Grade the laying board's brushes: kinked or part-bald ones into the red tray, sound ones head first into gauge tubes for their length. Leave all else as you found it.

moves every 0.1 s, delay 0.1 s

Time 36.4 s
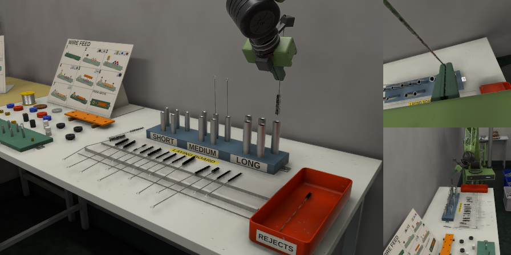C519 R557547478543571557580500440000e584411397

R500508500
R500513500
R500521500
R500531500
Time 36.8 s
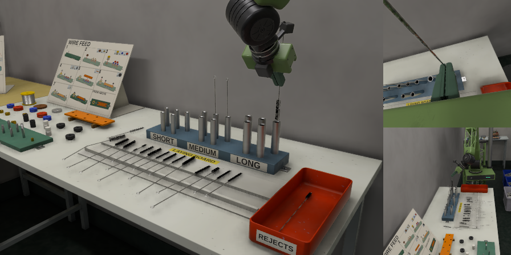C519 R557552478543571557580500440000e582413398

R500538500
R499539500
R500534499
R500524499
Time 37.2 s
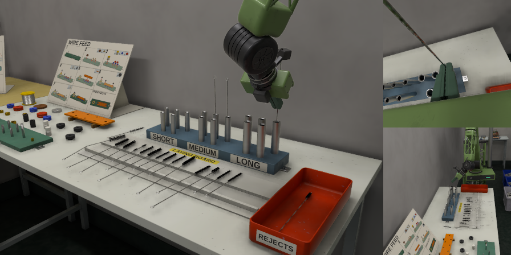C519 R557568478543570557580500440000e573420406

R500513500500500501510
R500506500500500501508
hold
hold
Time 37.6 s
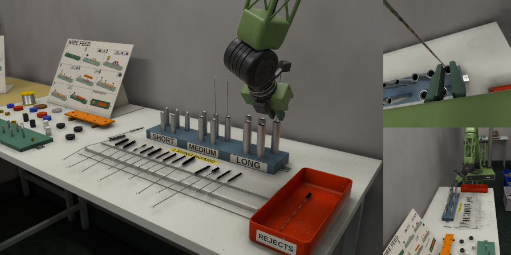C519 R557573478542571557580501440014e568424410

hold
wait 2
R498499498
R495499494499499499500
R491499489496494495500
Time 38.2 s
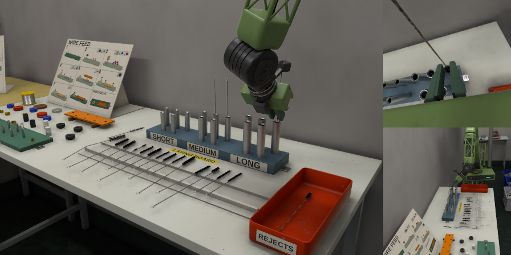C519 R557573478542571557580501440014e568424410

R487499484493488490500
R483501480488480485500
R481504479484475480500
R482506480483472478500
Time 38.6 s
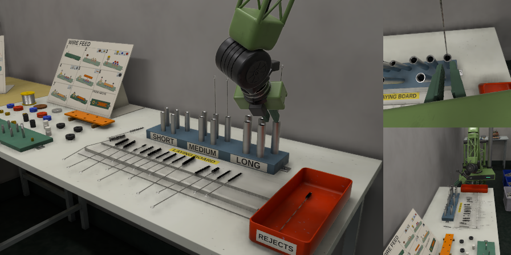C519 R551573471542571556588483456014e565424405

R482507481483471477500
R484507482483471477500
R483509482482471477500
R484510482482471477500
